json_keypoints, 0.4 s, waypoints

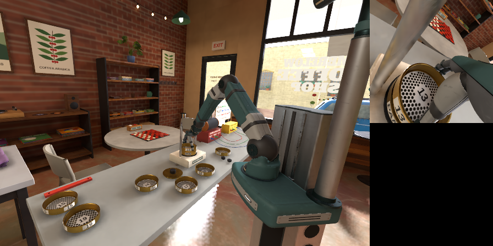R 270 -567 104, 0 1 -100, 32 -95 -1, 96, tips 16 -24 117, 22 112 120, 4 110 124. Base. Camera 451 576 550, -13 -97 -22, -99 12 4
{"arm": {"points": [269.5, -568.0, 224.0, 250.9, -512.4, 104.3, 288.1, -622.3, 103.7], "thumb": [16.2, -24.2, 117.0], "index": [22.0, 111.6, 120.4], "middle": [4.4, 110.1, 124.5]}, "base": [0.0, 0.0, 0.000]}

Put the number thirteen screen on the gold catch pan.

{"arm": {"points": [267.3, -562.5, 219.8, 250.2, -510.7, 98.2, 287.4, -620.5, 101.5], "thumb": [13.2, -8.3, 122.1], "index": [19.6, 84.7, 126.1], "middle": [6.2, 91.4, 126.7]}}
